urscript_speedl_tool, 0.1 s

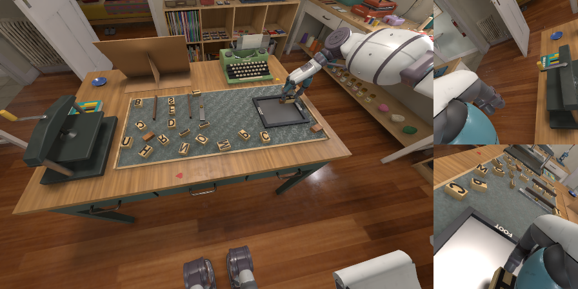R 374 486 607, 0 100 0, -99 0 -16, 28, tips 21 25 153, 22 90 155, 9 56 79. L -598 167 15, 0 100 0, 67 0 -75, 119, tips 22 14 152, 30 -130 154, 6 -130 154. Base. Camera 562, 0 84 54, 100 0 0

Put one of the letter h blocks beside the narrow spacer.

speedl(in_tool([0.013, -0.016, 0.030, 0.00, 0.00, 0.00]), a=5) # right
rq_move(228) # right
set_thumb([0.000, 0.000, 0.000]) # right
set_index([0.000, 0.000, 0.000]) # right
set_middle([0.000, 0.000, 0.000]) # right
speedl(in_tool([0.000, 0.000, 0.000, 0.00, 0.00, 0.00]), a=5) # left
rq_move(0) # left
set_thumb([0.000, 0.000, 0.000]) # left
set_index([0.000, 0.000, 0.000]) # left
set_middle([0.000, 0.000, 0.000]) # left
set_base([0.000, 0.000, 0.00])
